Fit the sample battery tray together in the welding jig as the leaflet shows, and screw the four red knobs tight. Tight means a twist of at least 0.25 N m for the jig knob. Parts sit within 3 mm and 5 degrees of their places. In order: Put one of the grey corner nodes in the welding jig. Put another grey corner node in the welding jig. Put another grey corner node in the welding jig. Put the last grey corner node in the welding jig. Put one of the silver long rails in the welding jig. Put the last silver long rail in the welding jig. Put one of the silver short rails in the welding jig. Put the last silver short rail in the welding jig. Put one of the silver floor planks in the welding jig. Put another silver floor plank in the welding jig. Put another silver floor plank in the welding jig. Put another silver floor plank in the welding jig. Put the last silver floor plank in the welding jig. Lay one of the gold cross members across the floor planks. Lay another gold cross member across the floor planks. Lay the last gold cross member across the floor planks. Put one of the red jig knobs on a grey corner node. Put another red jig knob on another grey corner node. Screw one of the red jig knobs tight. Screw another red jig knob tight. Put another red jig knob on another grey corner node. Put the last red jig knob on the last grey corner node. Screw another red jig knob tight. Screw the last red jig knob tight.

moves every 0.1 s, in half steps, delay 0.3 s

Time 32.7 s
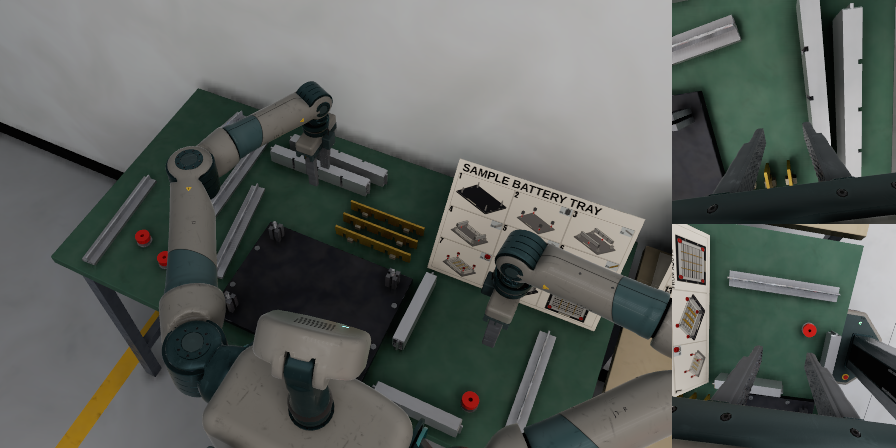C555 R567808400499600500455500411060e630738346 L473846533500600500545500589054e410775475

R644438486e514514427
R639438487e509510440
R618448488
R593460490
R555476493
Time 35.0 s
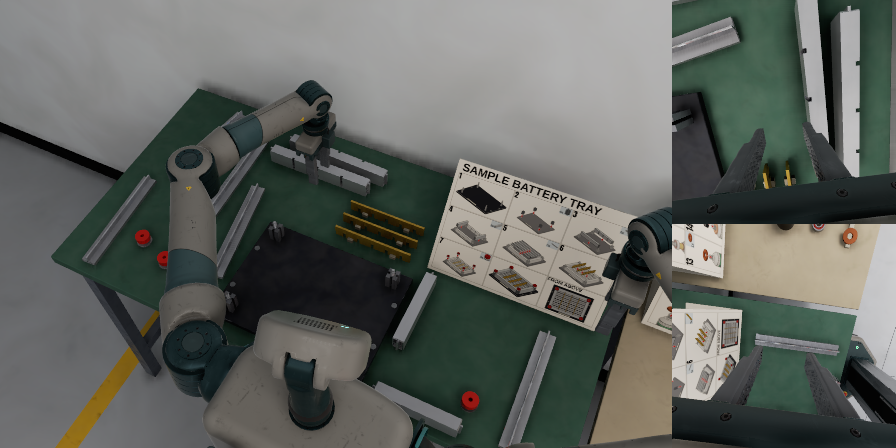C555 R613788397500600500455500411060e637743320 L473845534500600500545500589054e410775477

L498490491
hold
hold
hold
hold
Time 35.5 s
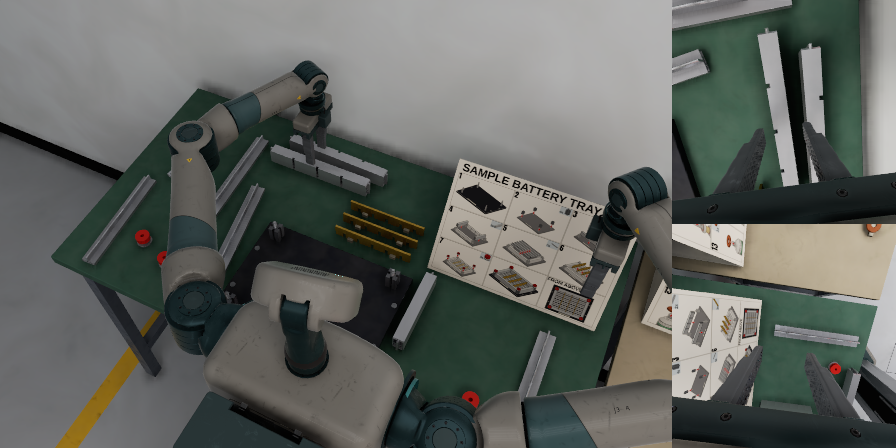C555 R610789416500600499455499411060e635743335 L470848553500600499545501589054e407775493

hold
hold
hold
hold
hold
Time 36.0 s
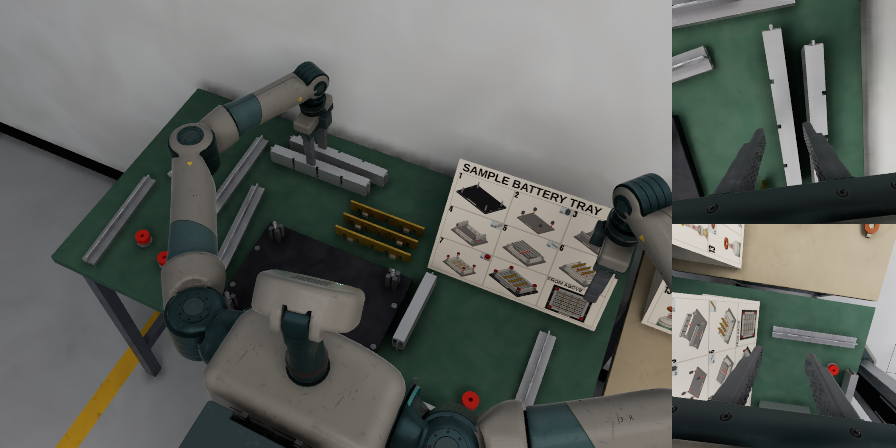C555 R611788414500600500455500411060e635743335 L471846551500600499545500589054e408775492

hold
hold
L502516499500500500489
L504536499
L507558498
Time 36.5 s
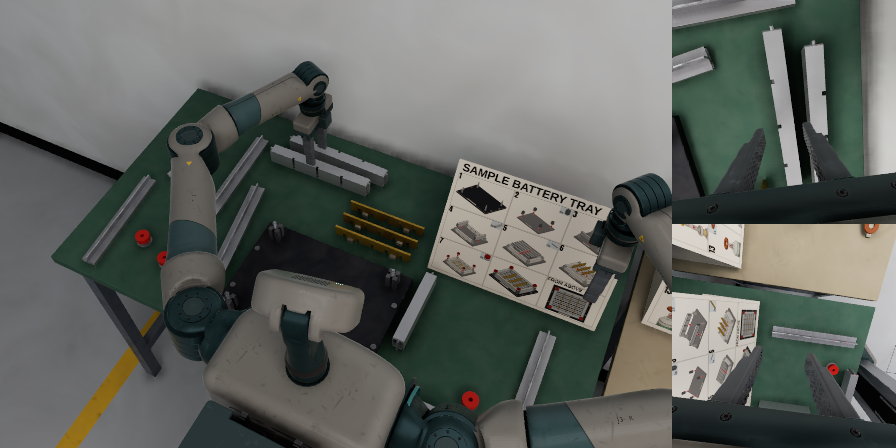C555 R611788413500600500455500411060e635743335 L471846550500600500545500589054e408775492

L504570499
L502566500
L498558500
L498540500
L499528498
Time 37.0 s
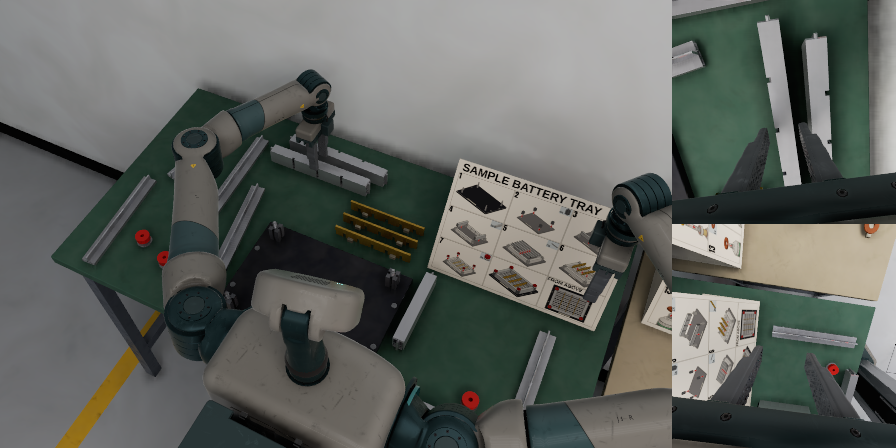C555 R611788413500600500455500411060e635743335 L472854550500600499545500589043e410779492

L499514498
hold
hold
L499498498500500500475
hold
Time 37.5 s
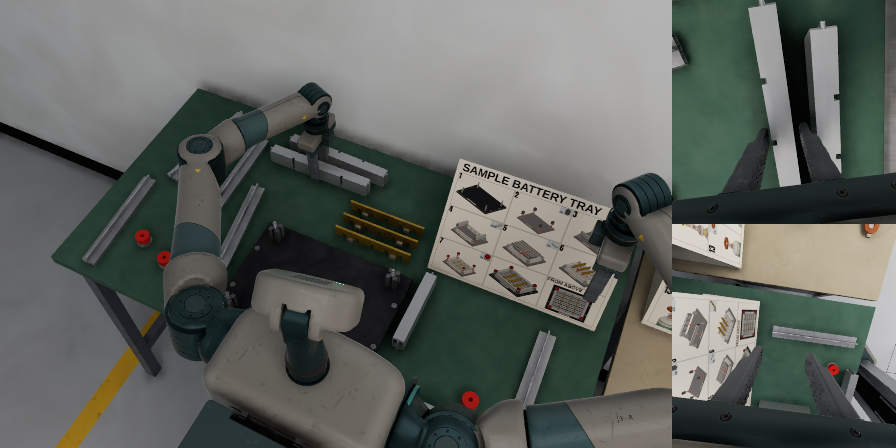C555 R611788413500600500455500411060e635743335 L472863551500600500545500589043e411784492

hold
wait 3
L499480498
L499460498
L500430500
L499408494
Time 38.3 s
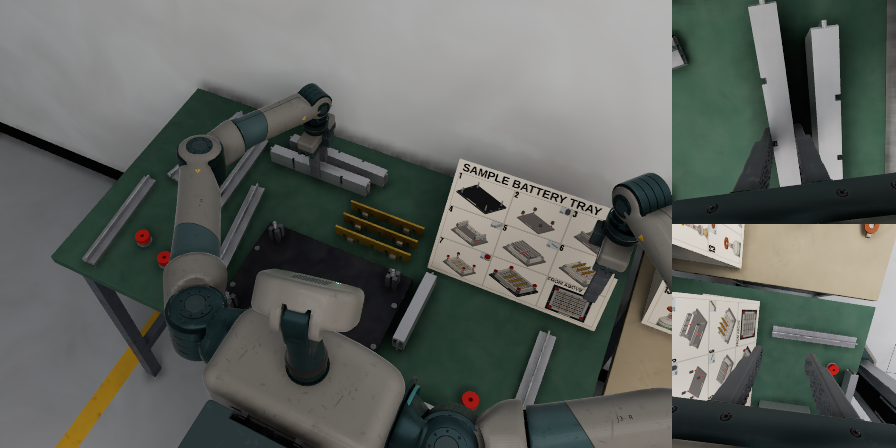C555 R611788413500600500455500411060e635743335 L472864551500600500545500589028e411784492

L505398464
L508404428
L515428390
L516450368
L517468356
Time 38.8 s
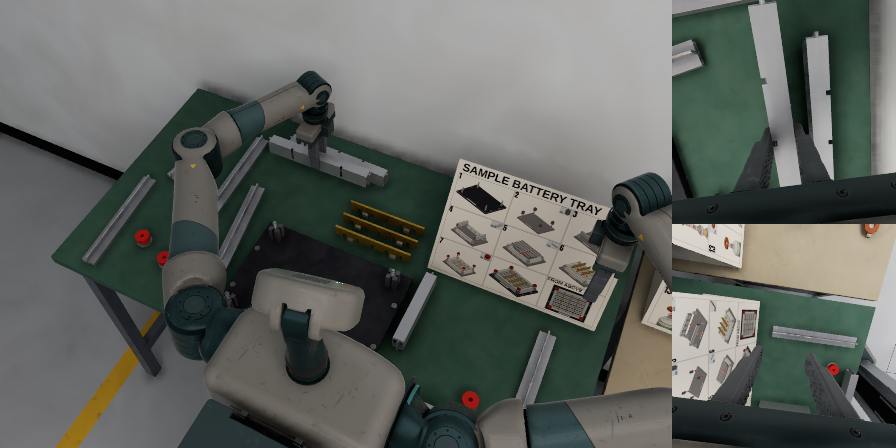C555 R611788413500600500455500411060e635743335 L472851549500600500545500589028e408778492

L518474352
L518476352e475488494
L520476352
L520474351
L519476350
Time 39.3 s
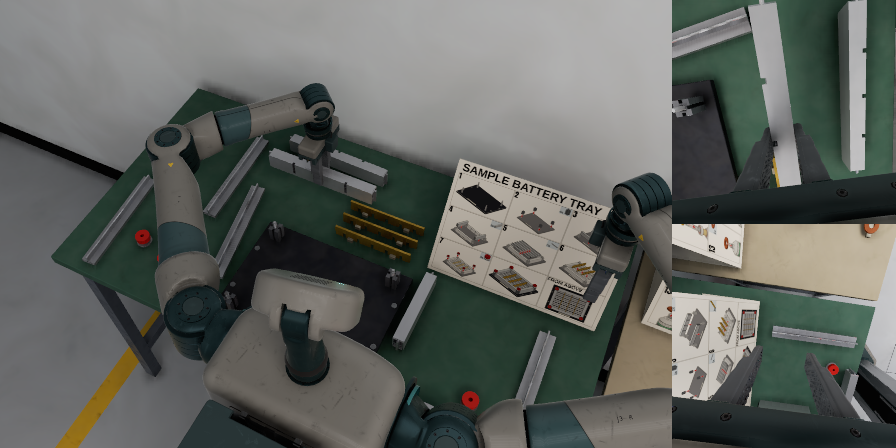C555 R611788413500600500455500411060e635743335 L475840523500600501545499589028e397774490

L519482350
L517492358
L515518390
L510542428e519524505
L504554466e510530502
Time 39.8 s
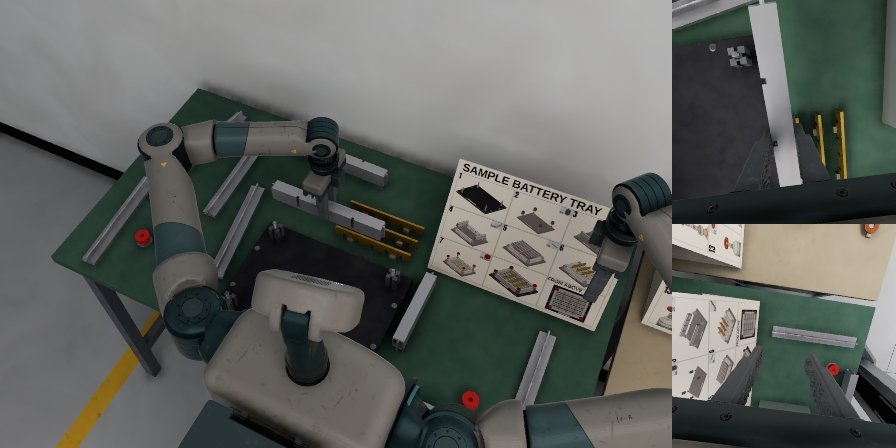C555 R611788413500600500455500411060e635743335 L479836493500600501545499589028e394771489

L499548485e502524500
L499530496e500518500
Le502506500
hold
hold
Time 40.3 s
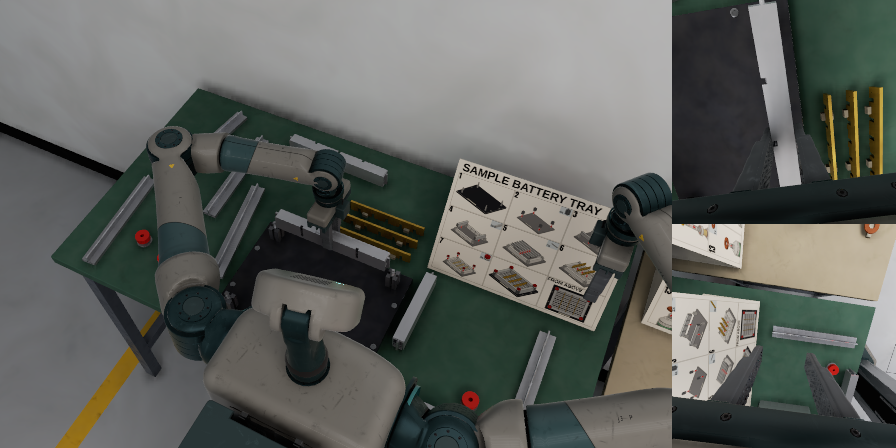C555 R611788413500600500455500411060e635743335 L481844478500600500545500589028e397776490

hold
L499496498
L501498496500500498500
L501502494499500496500
L501506496
L500508498
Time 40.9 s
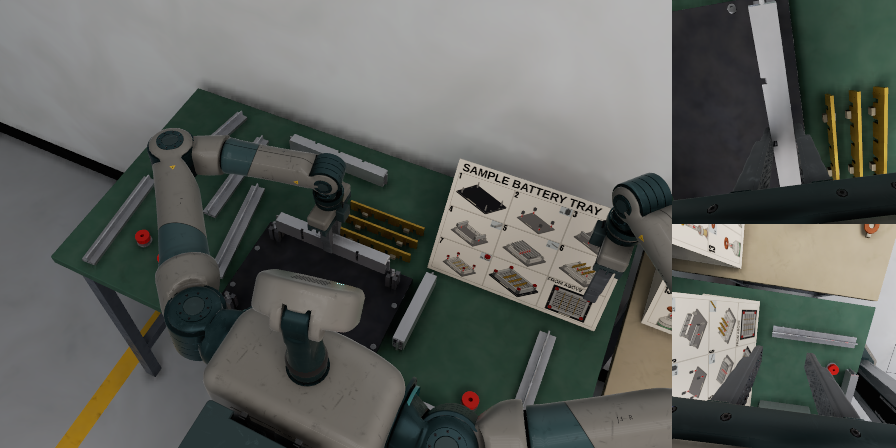C555 R611788413500600500455500411060e635743335 L481846478500600500545500589028e397776490

L498508500
L494504501
L494502501502500500500
L494502501501500502500
L499504498
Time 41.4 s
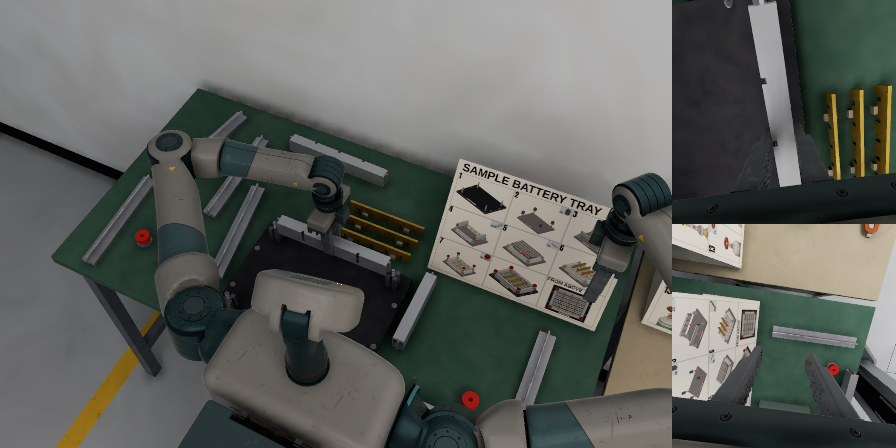C555 R611788413500600500455500411060e635743335 L482848477502600499545500589028e397778490

L499506498501500502500
L500508498
L500508498
L500510498
L499510498
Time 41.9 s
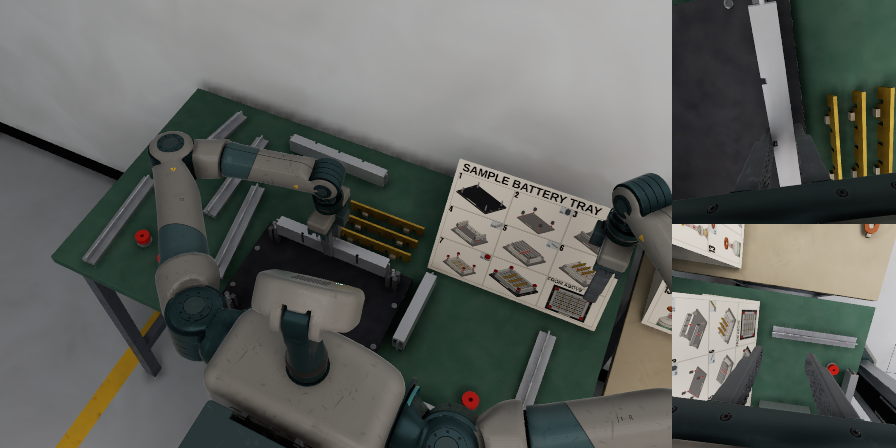C555 R611788413500600500455500411060e635743335 L481850478501600500545500589028e397779490

L499510498
L498508500
L498508500
L498510500
L499510498
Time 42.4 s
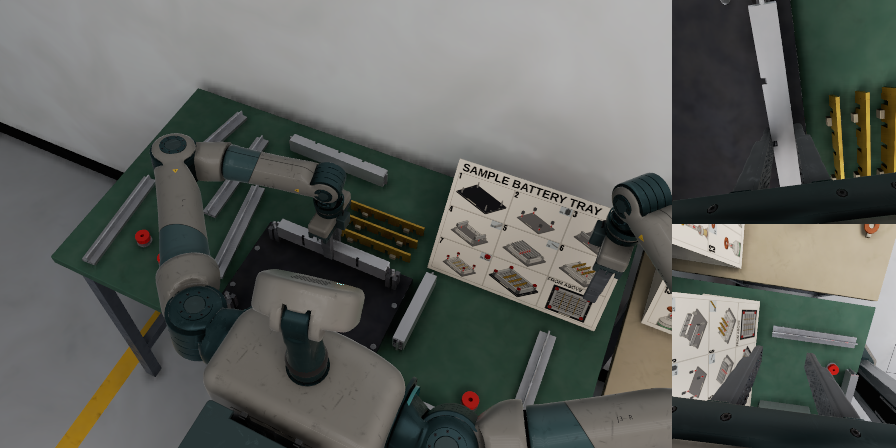C555 R611788413500600500455500411060e635743335 L482853477500600500545500589028e397780490

L500510498
L500510498
L498510500
L498510500
L498510500
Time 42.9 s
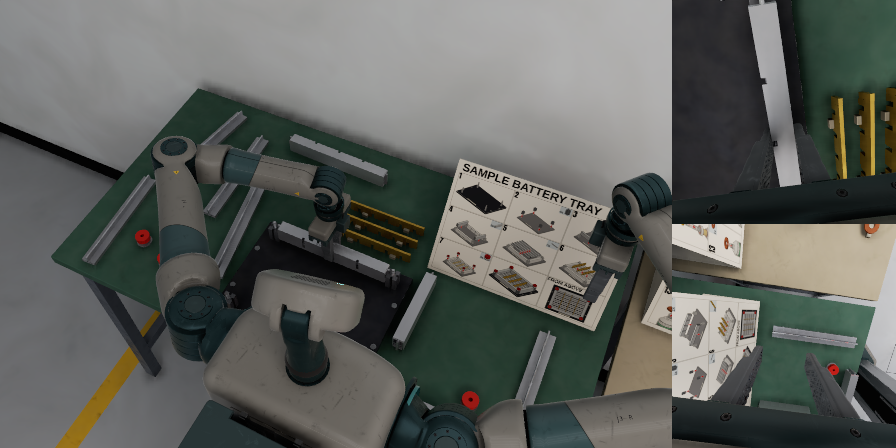C555 R611788413500600500455500411060e635743335 L482856478500600500545500589028e397782490

L498510500
L499508498
hold
hold
L499496498500500500516
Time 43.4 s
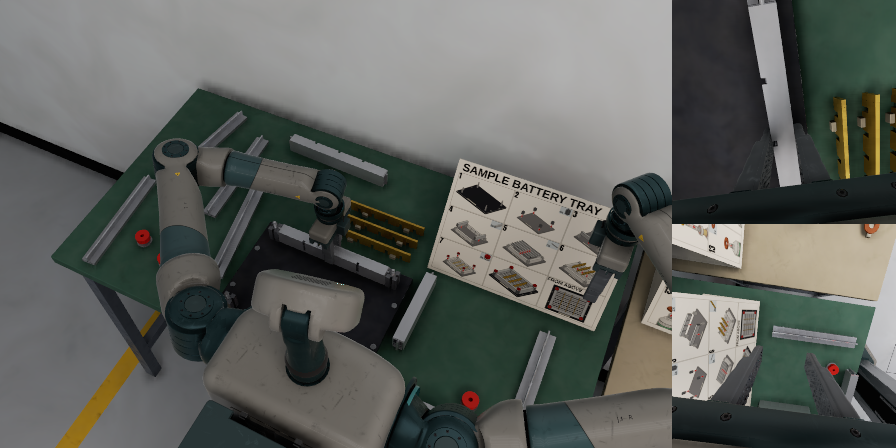C555 R611788413500600500455500411060e635743335 L482859478500600500545500589028e398784489

hold
L498488500
L498478500
L498454500
L497434505
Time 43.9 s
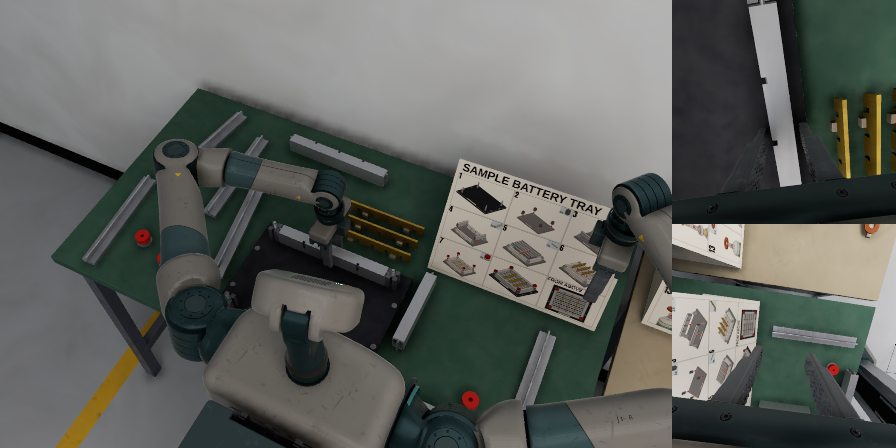C555 R611788413500600500455500411060e635743335 L482859478500600500545500589044e398784489

L499426539e495454503
L500434582
L503458620500502500500
L502480641
L503496647
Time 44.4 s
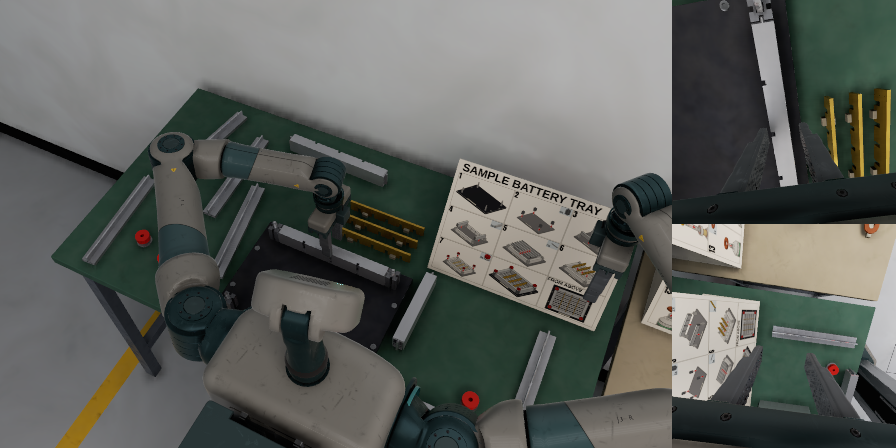C555 R611788413500600500455500411060e635743335 L482849481500600500545499589044e397779490

L502500651502502500510
L502502651
L504500649
L504502651e563496511
L504502649502502499500
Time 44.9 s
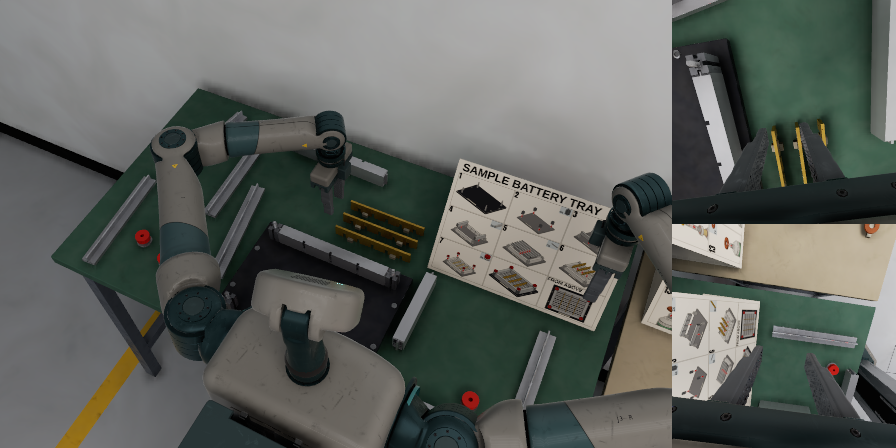C555 R611788413500600500455500411060e635743335 L483845511500600499546501589054e399776490

L503502647
L502500641
L503500622504502501500
L503500597
L501500562
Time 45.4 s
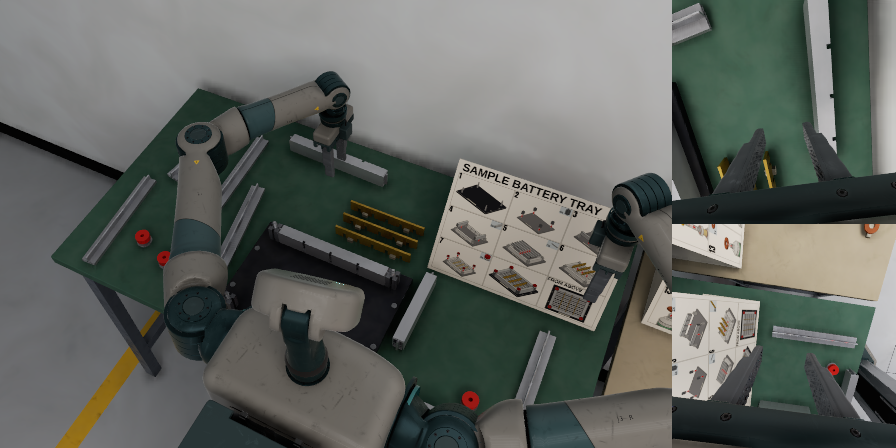C555 R611788413500600500455500411060e635743335 L484846543501600498547501588054e413775493

hold
hold
hold
hold
L498516500
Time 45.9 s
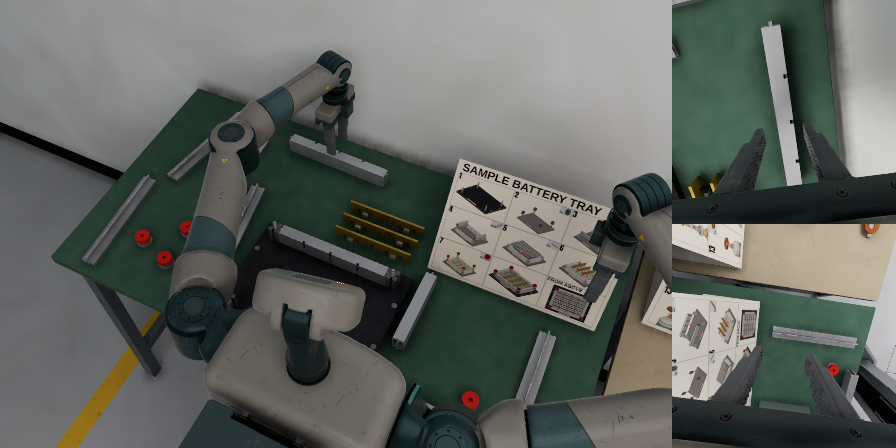C555 R611788413500600500455500411060e635743335 L485846559500600499548501588054e430775493

L498536500
L498560500
L498570500
L498568500
L499556498
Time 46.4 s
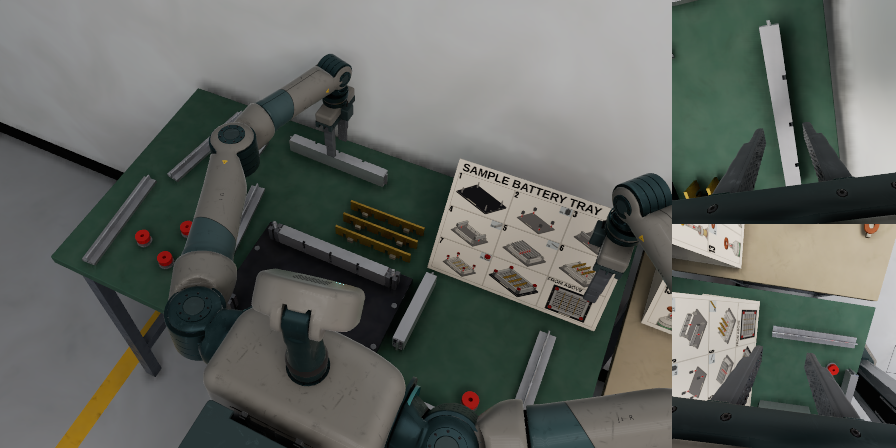C555 R611788413500600500455500411060e635743335 L485849559500600500548500588054e430776493

L499540498
L499526498
L499514498
hold
hold
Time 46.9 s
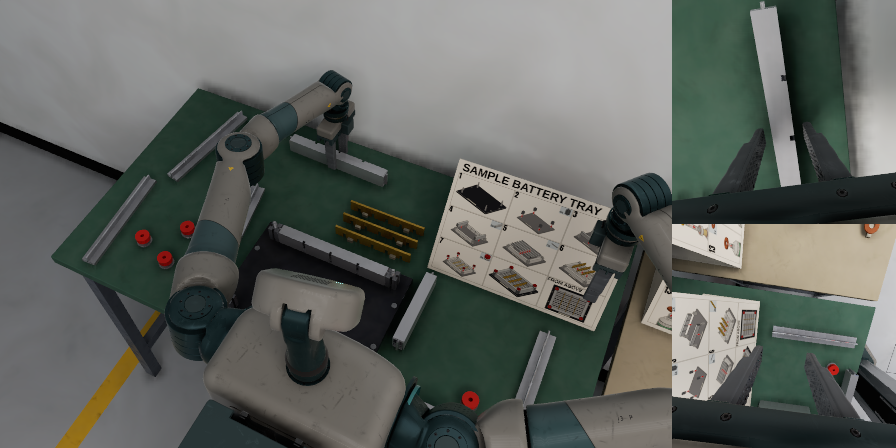C555 R611788413500600500455500411060e635743335 L485862559500600500548500588054e432783493

L499498498500500500464
hold
hold
hold
hold
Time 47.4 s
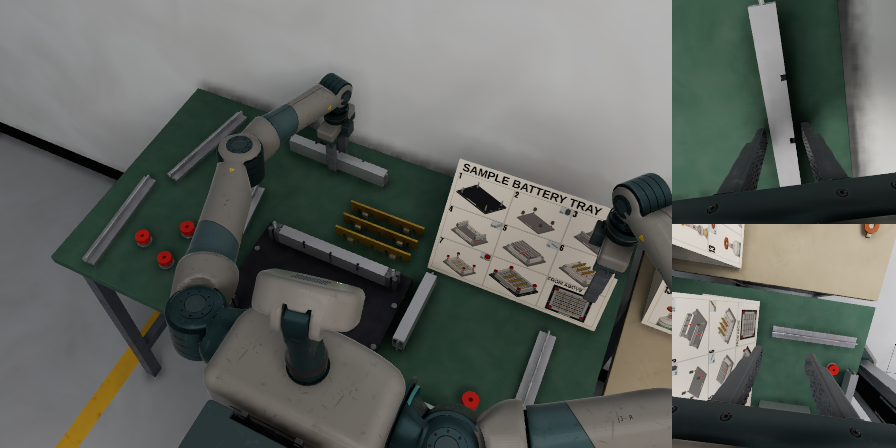C555 R611788413500600500455500411060e635743335 L485863559500600500548500588033e433784492

hold
L499480498
L499458498
L499422498
L500398492
L504392460
L508400426
L511418389
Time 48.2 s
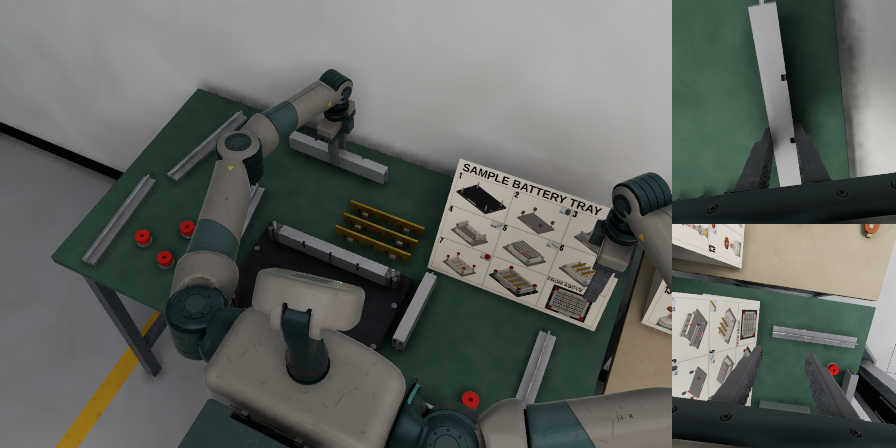C555 R611788414500600500455500411060e635743335 L485859560500600500548500588028e432782493

L515432366498498500500
L517442350
L520446344498498500500
L520448344
L520448344e474476496
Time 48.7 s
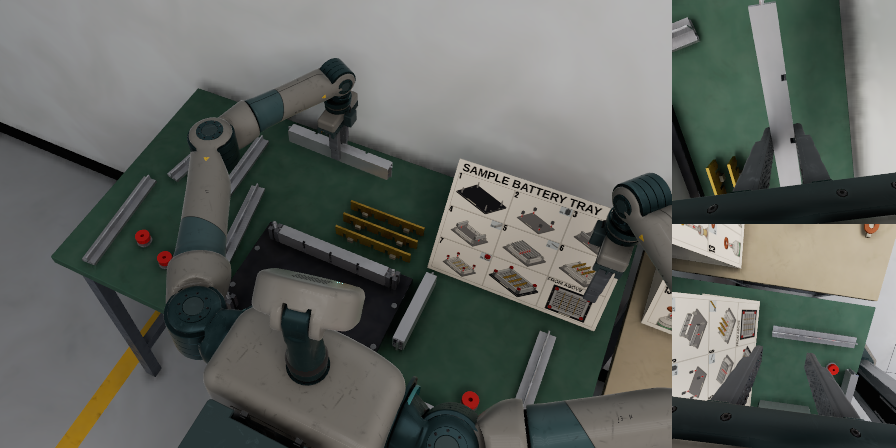C555 R611788413500600500455500411060e635743335 L487840544500600501548499588028e417772493

L518448344498498500500e488472497
L519448342e494474499
L519448342e508474500
L520448342496500499500e522472501
L520450344e533468502
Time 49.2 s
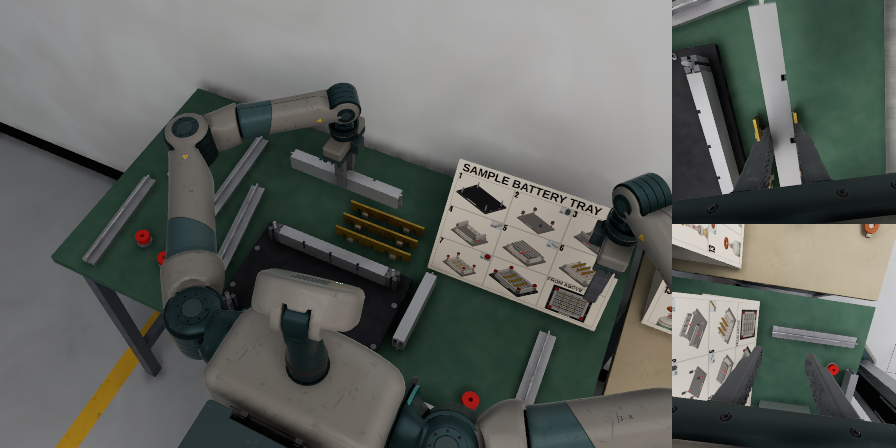C555 R611788413500600500455500411060e635743335 L491829512500600502546499589028e408767492

L520450344496498499500e547464501
L518454362498498500500e549466502
L514462386e545468501
L508474426
hold
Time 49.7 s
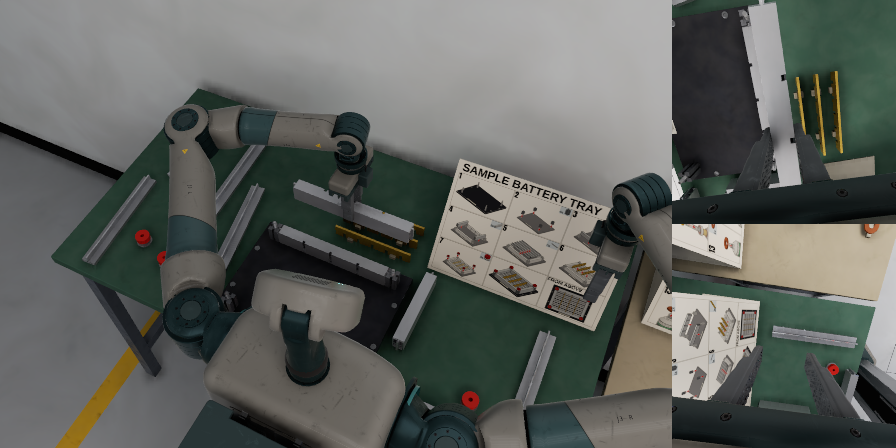C555 R611788413500600500455500411060e635743335 L495819480500600501545499589028e411761492

L499492485
hold
hold
hold
B496502500
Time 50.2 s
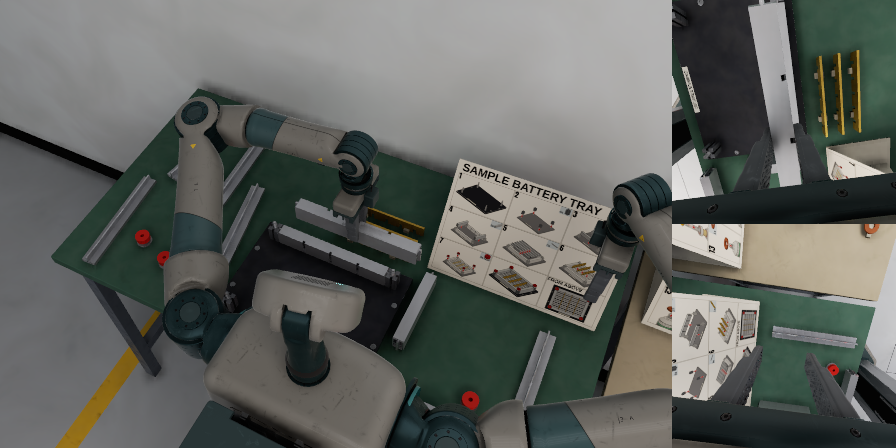C555 R611788413500600500455500411060e635743335 L497814464500600501545499589028e417756492

B485506500
B472511500
B459515500
B449519500
B442522501
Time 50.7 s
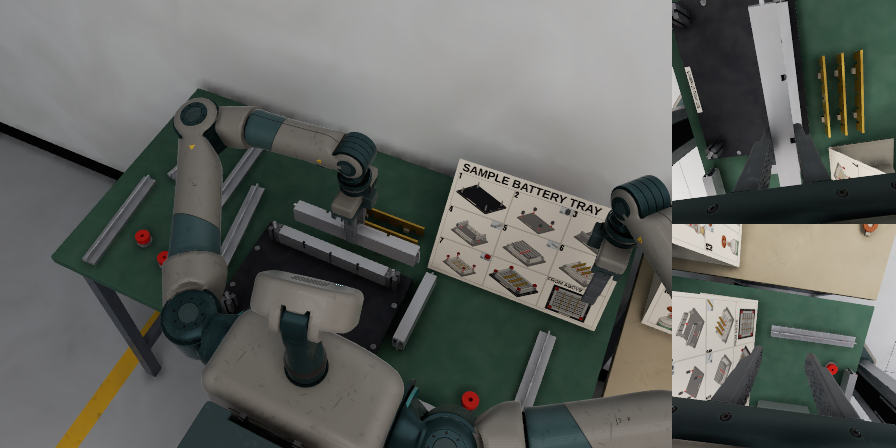C555 R609789412499600499455499411060e633743333 L495815462500600500545500589028e415756491

B439524501
B440524501
B444522500
B451519500
B460515500
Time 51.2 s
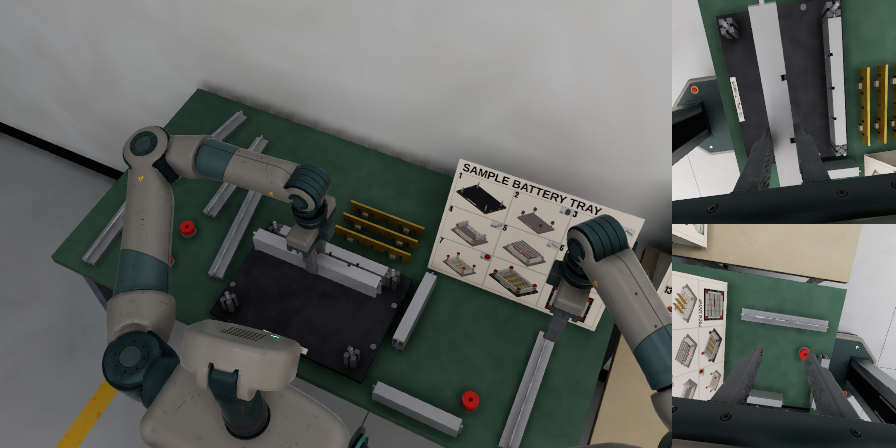C555 R586788391500600500455500411060e613743315 L472814442500600500545499589028e395756472

B473510500
B487505500
hold
hold
hold
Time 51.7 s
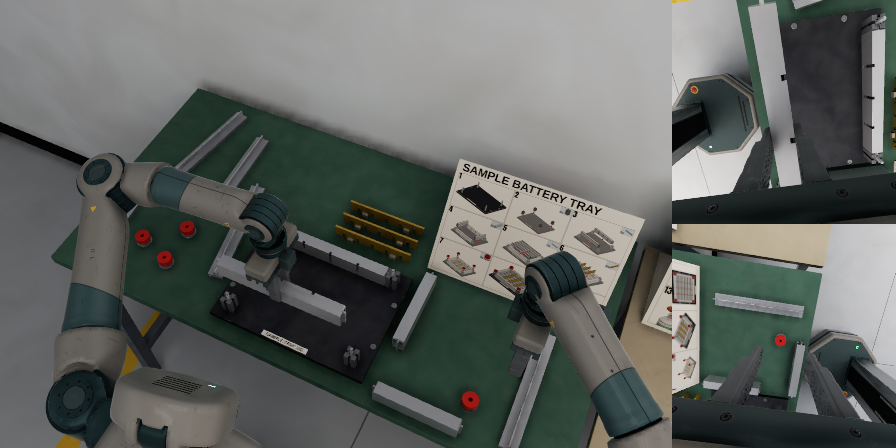C555 R569788376500600500455500411060e594743299 L455814427501600501545499589028e376756456

hold
hold
hold
hold
hold
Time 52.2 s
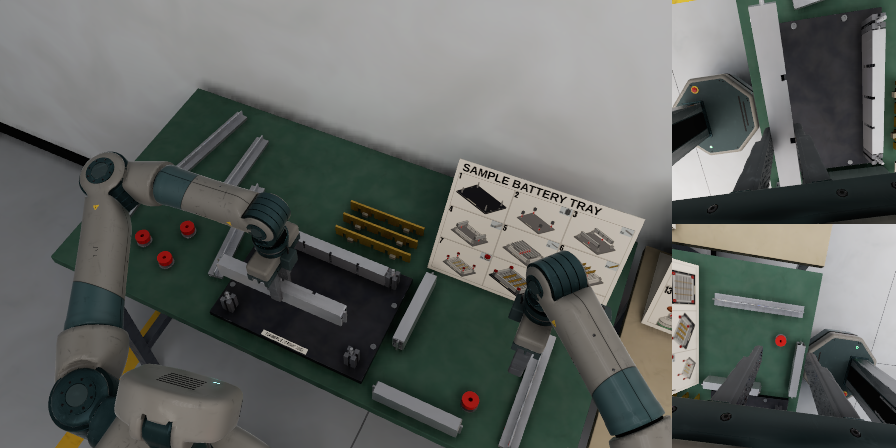C555 R570788377500600500455500411060e594743298 L456815427500600500545500589028e376756455

L499510498
L499526496
L499550496
R497496497 L501570496
L503592497
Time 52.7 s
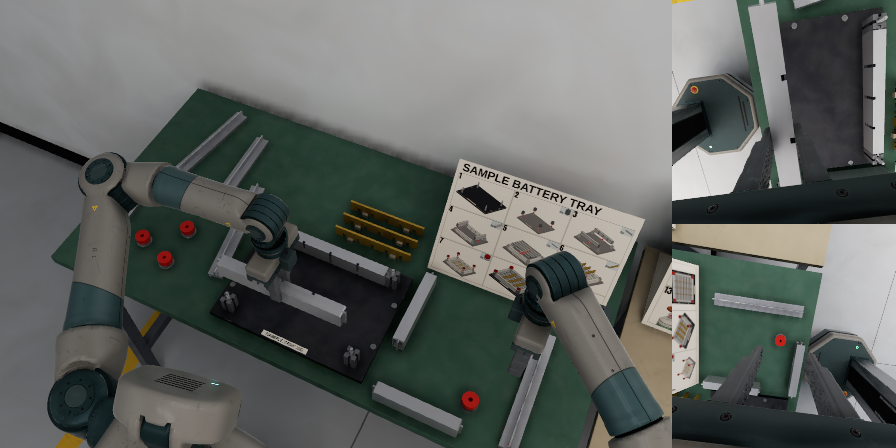C555 R570788377500600500455500411060e594743298 L456816427500600500545500590028e376756455

L503604497500502500500
L500600498
L499584498e502552500
L497562497500500500500e500536500
L497542497
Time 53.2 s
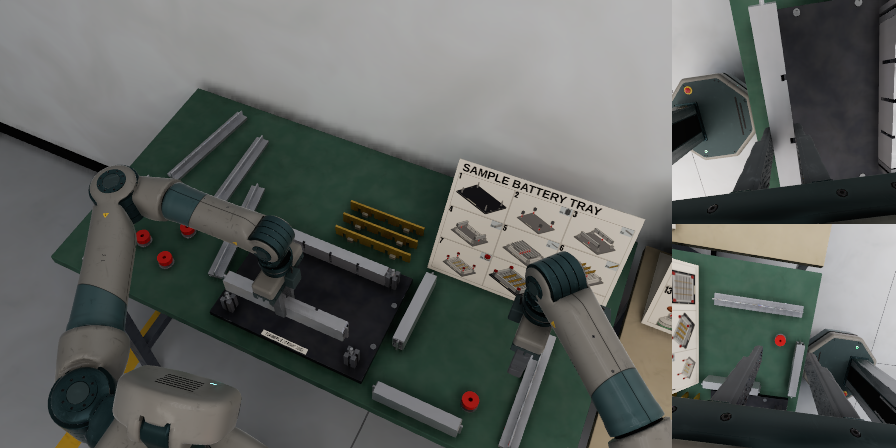C555 R570788376500600500455500411060e594743298 L457834427500600500545500589028e377767456

L497524497
hold
hold
hold
hold
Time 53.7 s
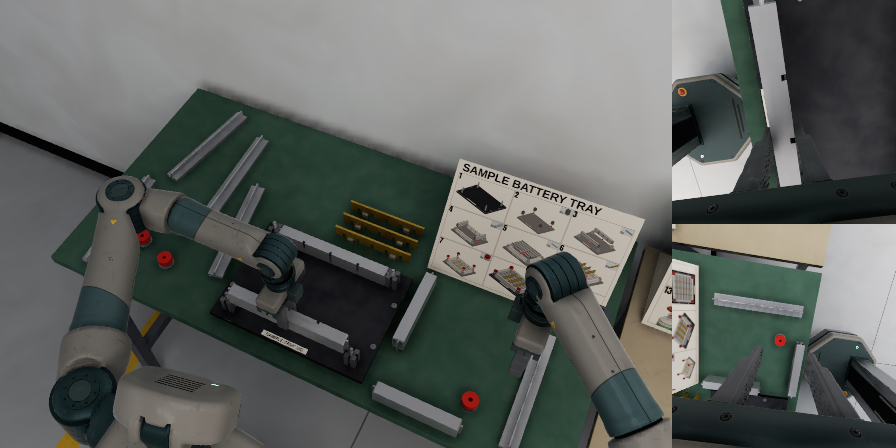C555 R570788376500600500455500411060e594743298 L456846427500600500545500589028e377775456

L496498499500500502500
L494500501501500502500
L494504501
L496508499501500502500
L499508498
L501504496500500500500
L503502497
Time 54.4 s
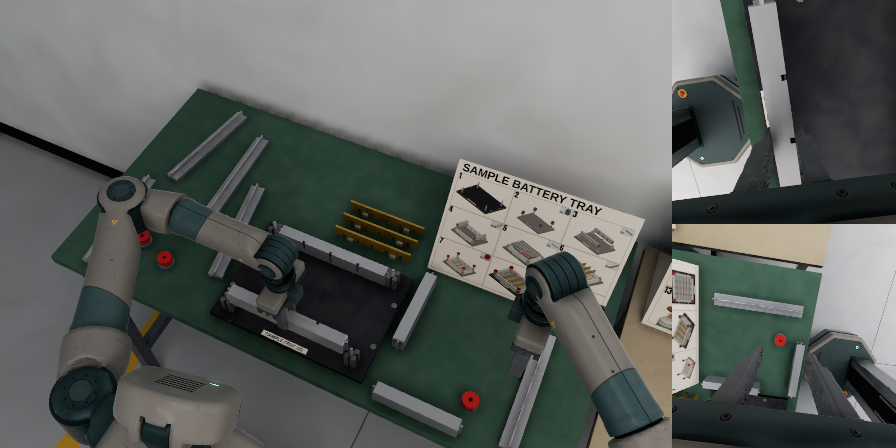C555 R570788376500600500455500411060e594743298 L456847427499600501545500589028e377776456

L501502496499500496500
L499504498
L496506499
L496508499
L496508499
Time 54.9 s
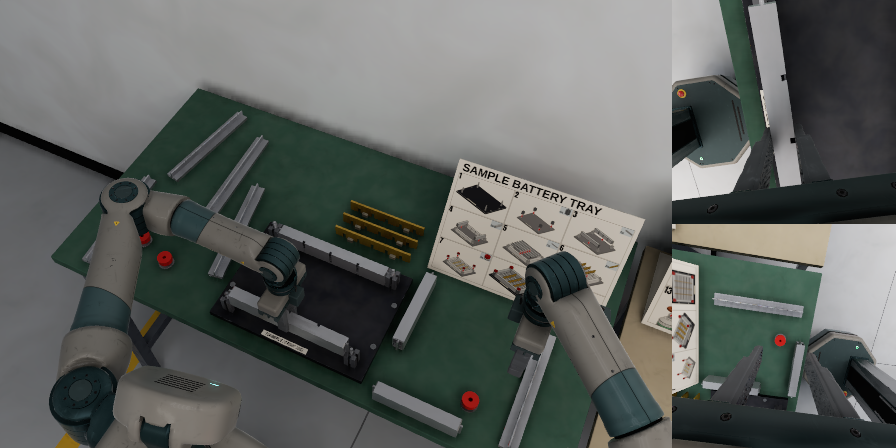C555 R570788376500600500455500411060e594743298 L456849426499600500545500589028e378777456

L498510500
L498510500
L498510500
L499510498
L499510498
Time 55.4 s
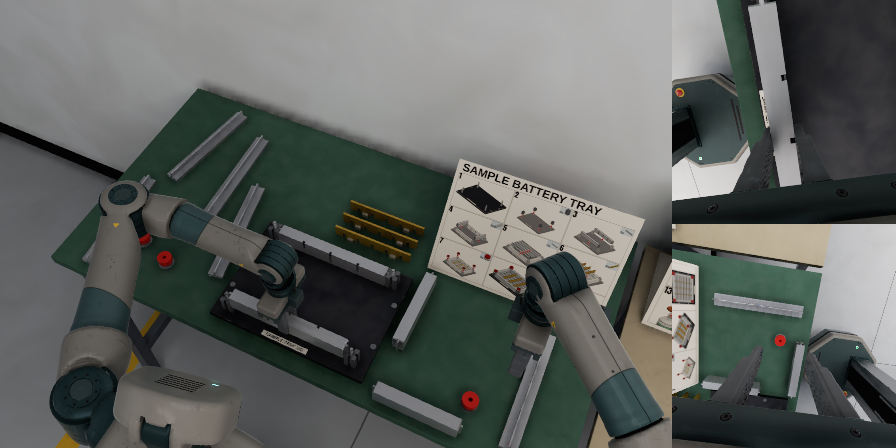C555 R570788376500600500455500411060e594743298 L456852426500600500545500589028e377779456

L497510497
L497508497
L497508497
L499510498
L499510498
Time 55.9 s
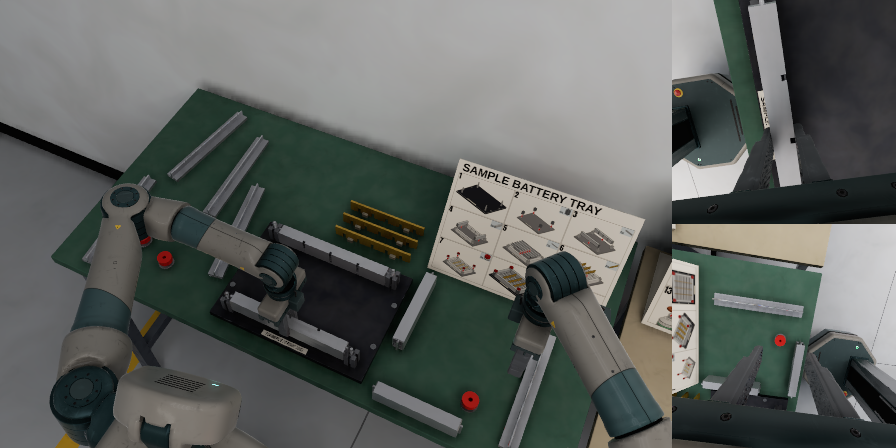C555 R570788376500600500455500411060e594743298 L456855426500600500545500589028e377781456

L497510497
L497510497
L497510497
L497508497
L497504497
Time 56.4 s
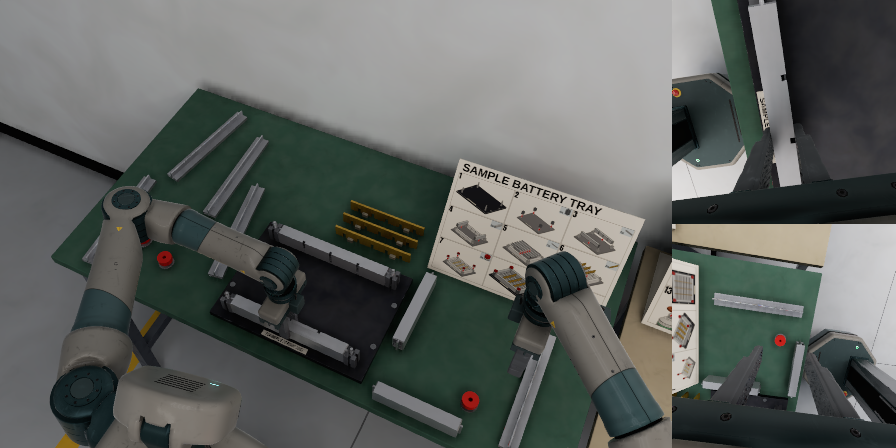C555 R570788376500600500455500411060e594743298 L456858426500600500545500589028e377783456

hold
hold
hold
R484518500500500500494 L496498499500500500516
R467542502 L498496500
R444572503 L498488500
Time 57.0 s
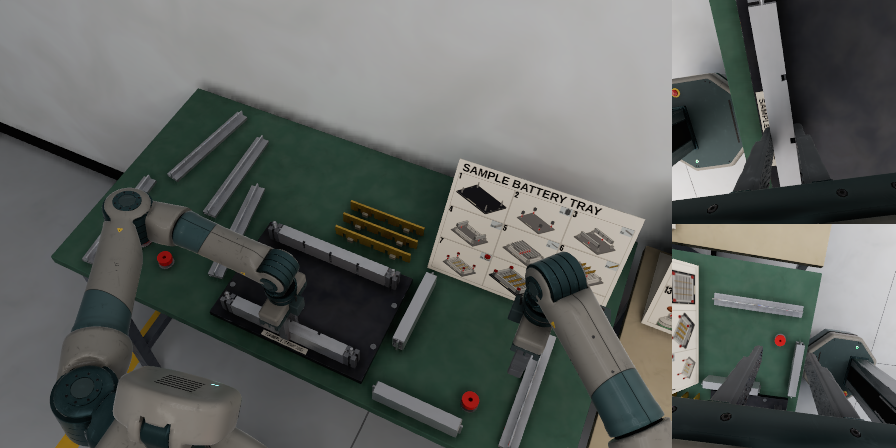C555 R570788376500600500455500411060e594743298 L456859426500600500545500589028e377784455

R429592503 L498478500
R419604503e505524528 L498456500
R415610504e503522538 L494434501
R413608503 L479408511
R413610501 L457392524
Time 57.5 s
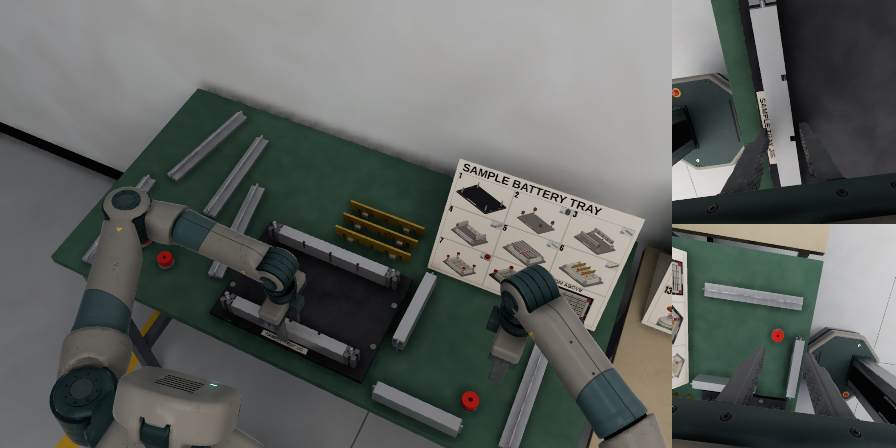C555 R561801377500600500455500411054e594746300 L456857426500600500545500589044e377784456

R415608502 L435390539e419430492
R415608502e495536569 L418396548e405434483
R415608504e491538576 L410404554
R417606502e489538580 L408404556500500500516
R430592501 L406408555
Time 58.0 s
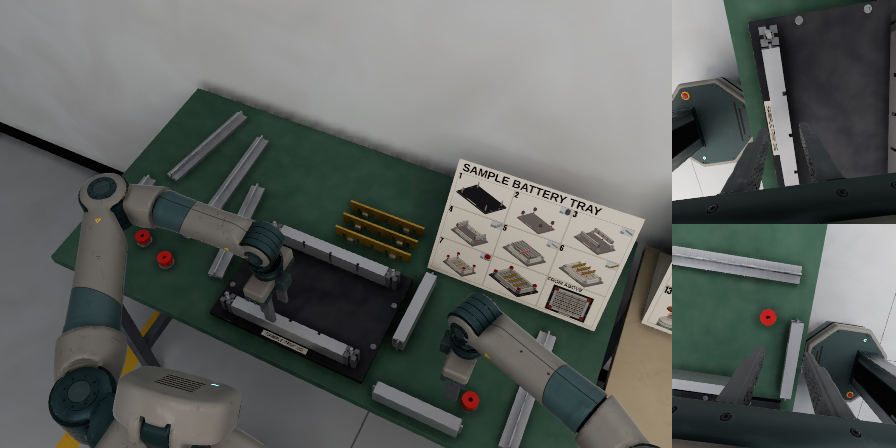C555 R543825378500600499455500411054e595752310 L449838431500600500545500589044e370772455

R446570501 L408406556
R467540500 L408406556500500502500
L408406556
L408406556
L408408556e437470464
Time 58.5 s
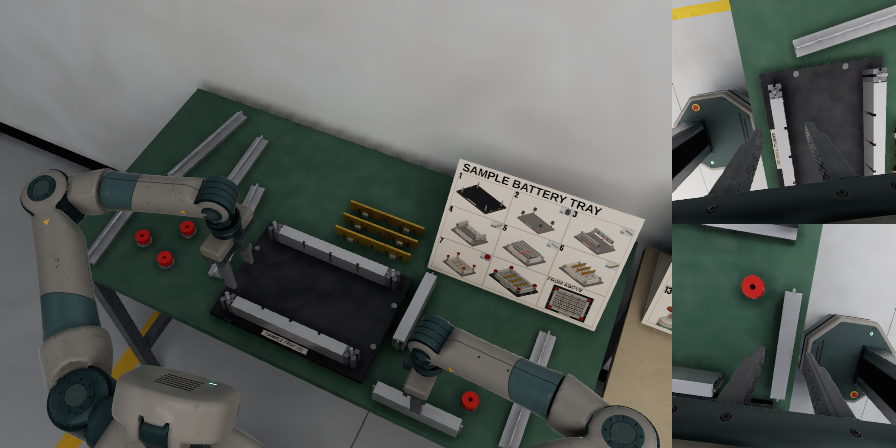C555 R528845379500600499455499411054e592760325 L430818443501600500545499589060e347762450

L408406556e441466463
L410410554e449458463
L423422545e459462467
L440438535e471466474
L465464518
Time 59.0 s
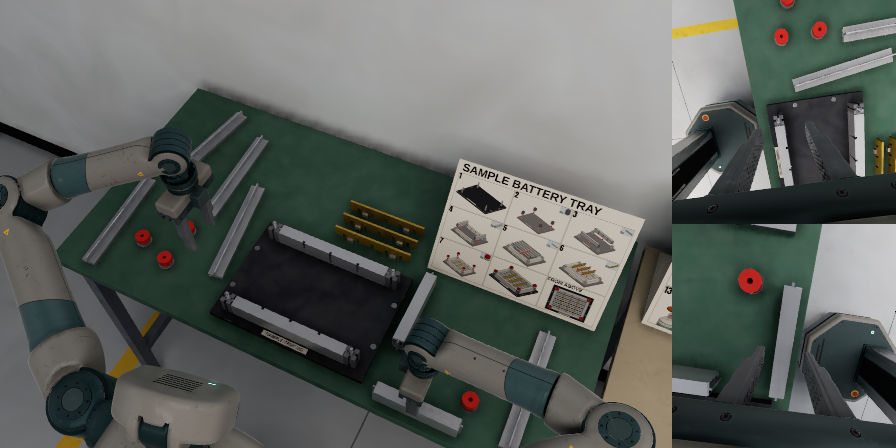C555 R527846379500600500455500411054e592761327 L410798456501600500545500589060e331755441

L484482508
hold
hold
hold
hold
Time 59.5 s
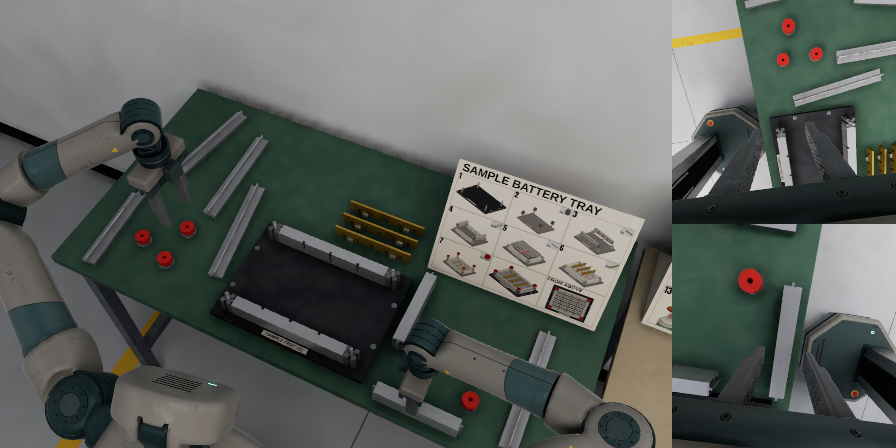C555 R527846379500600500455500411054e592761327 L400788462500600500545500589060e324749436

hold
L501498496
R501498496
hold
L501498496
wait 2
R500518498
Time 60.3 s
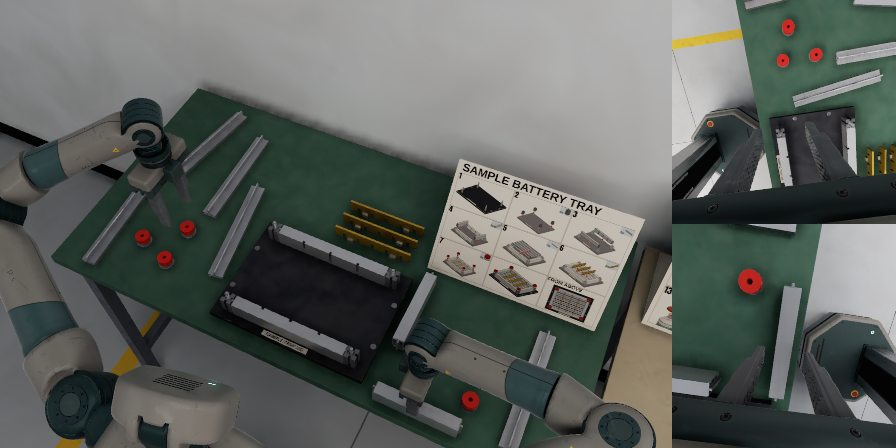C555 R527846379500600500455500411054e592761327 L401788462500600500545500589060e325749436

R500538498
R499560498
R498568500
R499566498
R500556498
R500540498
